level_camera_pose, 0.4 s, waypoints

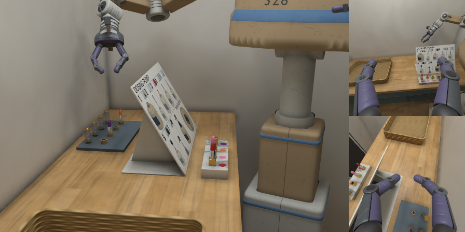R -200 198 1095, 7 68 -73, -100 1 -9, 28, tips 0 -22 146, 0 22 147. L 367 25 813, -97 15 17, 18 3 98, 126, tips 0 75 146, 0 -74 147. Base. Camera 1354, 0 30 95, 100 1 0
R450550524507568427400501491028t500500500i500500500 L592506453403515517518503598126t500500500i500500500 B500500500

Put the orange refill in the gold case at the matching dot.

R434569552493563423400500509028i500500499
